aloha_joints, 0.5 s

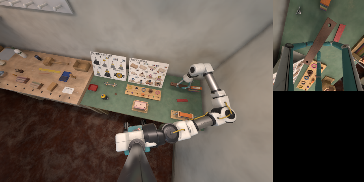R joints 94 86 -86 90 -90 96 26, 441 -537 1001, 1 0 -100, -93 38 -1, 39, tips 0 -29 200, 21 13 199, -21 14 199. Torso joints 364. Base. Head -8 66. Camera 62 -20 1867, 41 -5 -91, -13 -99 -1
[1.643, 1.509, -1.501, 1.568, -1.579, 1.671, 0.448, 0.23, 0.000, -0.029, 0.200, 0.021, 0.013, 0.199, -0.021, 0.014, 0.199, 0.364, 0.000, 0.000, 0.000, -0.134, 1.145]

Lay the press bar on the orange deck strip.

[1.706, 1.888, -1.503, 1.967, -1.549, 1.739, 0.443, 0.14, 0.000, -0.017, 0.197, 0.019, 0.005, 0.197, -0.018, 0.005, 0.197, 0.364, 0.000, 0.000, 0.000, -0.135, 1.145]
